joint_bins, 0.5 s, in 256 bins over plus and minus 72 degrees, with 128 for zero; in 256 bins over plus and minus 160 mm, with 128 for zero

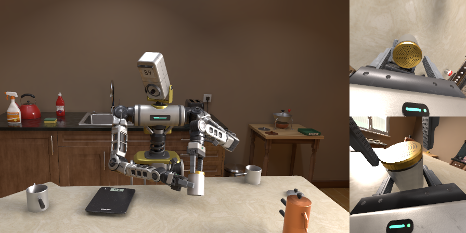R joints 38 4 -49 76 -151 8 -25, 589 124 82, 69 73 2, 65 -63 44, 73. L joints 69 30 -53 98 -128 95 110, 559 128 137, 49 -9 -87, 73 -50 46, 85. Torso joints 440. Base. Camera 1779 -145 661, -97 13 -22, 13 99 4

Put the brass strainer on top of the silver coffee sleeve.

128 128 128 128 128 128 128 145 120 122 140 128 120 135 187 198 128 128 128 128
